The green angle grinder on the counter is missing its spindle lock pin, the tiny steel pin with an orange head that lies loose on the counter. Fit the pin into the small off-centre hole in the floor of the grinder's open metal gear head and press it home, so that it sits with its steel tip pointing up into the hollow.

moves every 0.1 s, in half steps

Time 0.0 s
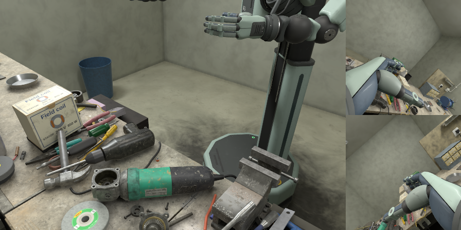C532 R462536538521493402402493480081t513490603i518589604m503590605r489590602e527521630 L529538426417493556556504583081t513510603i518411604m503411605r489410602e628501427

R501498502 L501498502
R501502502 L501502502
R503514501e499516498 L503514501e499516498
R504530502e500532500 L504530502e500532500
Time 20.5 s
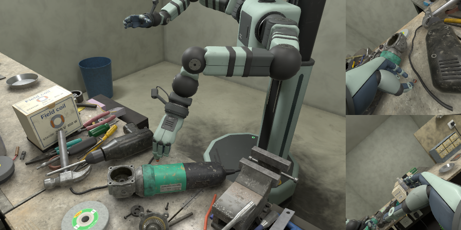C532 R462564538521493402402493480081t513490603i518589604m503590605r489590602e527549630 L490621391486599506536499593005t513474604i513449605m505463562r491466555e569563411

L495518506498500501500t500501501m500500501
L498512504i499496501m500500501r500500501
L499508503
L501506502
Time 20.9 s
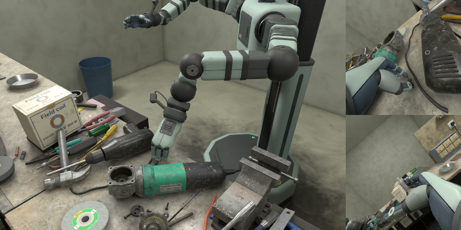C532 R462564538521493402402493480081t513490603i518589604m503590605r489590602e527549630 L488625391485599506536500593007t513475605i513446605m505463563r492466555e569564412

L502504503
Lt500501500
hold
hold
L502500499t500502500
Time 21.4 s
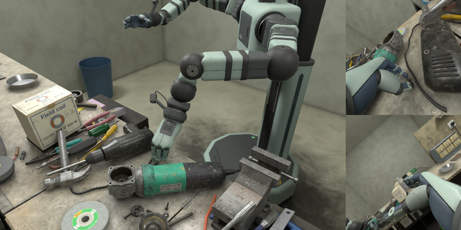C532 R462564538521493402402493480081t513490603i518589604m503590605r489590602e527549630 L488625391485599506536500593007t512474604i513446605m505463562r492466555e568564412

L502496499
L503496501t500502500
hold
Lt501500500
Lt500499500
Lt500498500i500502500
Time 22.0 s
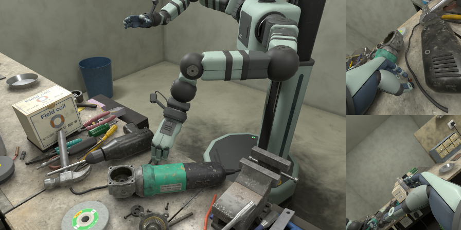C532 R462564538521493402402493480081t513490603i518589604m503590605r489590602e527549630 L489625391485599506536500593008t513476604i513446605m505463562r492466555e569564412

L501496502t500495500i501505500
hold
L501496502t500496500i501505500
Lt500496500
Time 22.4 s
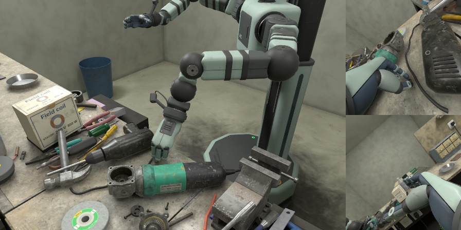C532 R462564538521493402402493480081t513490603i518589604m503590605r489590602e527549630 L488625391485599506536500593002t513471604i514451606m505463562r492466555e569564412

Lt500496499i500504499
Lt500499500i500501500
Li500501500
Lt500496499i501505499m500500499r500500499
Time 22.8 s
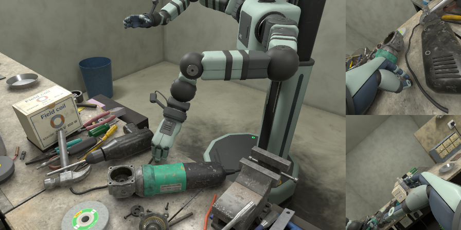C532 R462564538521493402402493480081t513490603i518589604m503590605r489590602e527549630 L488625391485599506536500593000t513469604i514453606m505463562r492466555e569564412

Lt500494498i501506498m500500497r500500497
Li501506498
Lt500497499i500503499m500500497
Lm500500497r500499498
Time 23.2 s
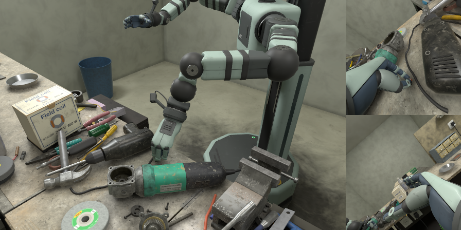C532 R462564538521493402402493480081t513490603i518589604m503590605r489590602e527549630 L488625391485599506536500593000t512468604i514455605m505463559r492466552e569564412

hold
hold
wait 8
Lt501498500
Lt500499500i500501500
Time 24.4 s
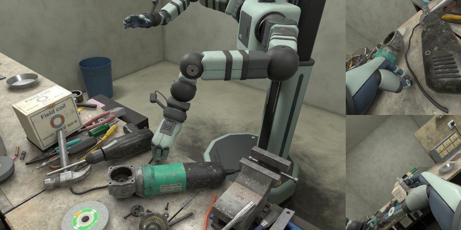C532 R462564538521493402402493480081t513490603i518589604m503590605r489590602e527549630 L488625391485599506536500593000t512469604i514455605m505463557r492465551e569564412

Lt500500499i500499500
Lt500500499
Lt500501500i500499500
Li500499500
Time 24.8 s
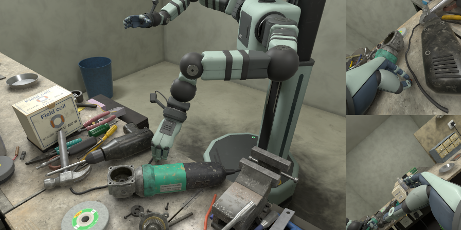C532 R462564538521493402402493480081t513490603i518589604m503590605r489590602e527549630 L488625391485599506536500593000t512469604i514453605m505463557r492465551e569564412

Lt500503500i500497500
Lt500504500i499496500
Li499495500m500500502r500500501
Li499496500r500501503
